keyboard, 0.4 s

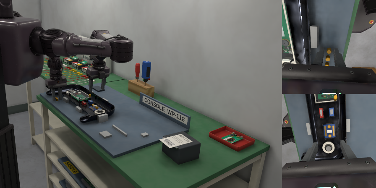R -213 520 1486, -10 98 14, 80 0 60, 62. L -464 635 1615, 0 100 0, -80 0 -60, 26. Base. Camera 664, 1 34 94, 100 -4 0

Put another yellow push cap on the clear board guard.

L> x26
